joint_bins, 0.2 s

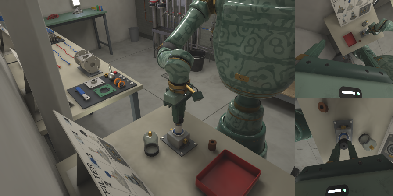R joints 56 11 -53 84 102 -140 -166, 487 -71 133, 0 0 -100, 100 4 0, 25. L joints 149 -23 124 65 23 117 -116, 534 234 582, 32 -20 -93, -72 -69 -10, 110. Torso joints 413. Base. Camera 942 282 612, -55 -62 -56, -71 70 -8

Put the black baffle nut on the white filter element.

127 129 128 129 128 128 127 34 128 128 128 128 128 128 128 255 128 128 128 128
